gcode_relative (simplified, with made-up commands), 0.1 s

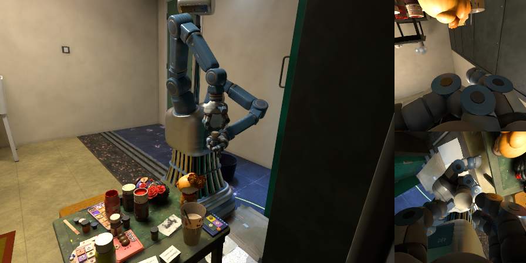R 403 -246 792, 3 7 -100, -44 -90 -7, 37, tips 0 -30 115, 15 30 118, -15 29 118. L 422 -287 697, 38 -93 -4, 93 37 4, 0, tips 0 20 119, 15 12 51, -16 14 76. Camera 1034 -932 1042, -71 64 -29, 66 75 4

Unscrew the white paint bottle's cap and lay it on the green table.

T1 G91 G1 X-0.2 Y0.4 Z-5.8 A-0.1 B0.1 C0.0 S37.3
T2 G91 G1 X0.0 Y0.0 Z0.0 A0.0 B0.0 C0.0 S5.7
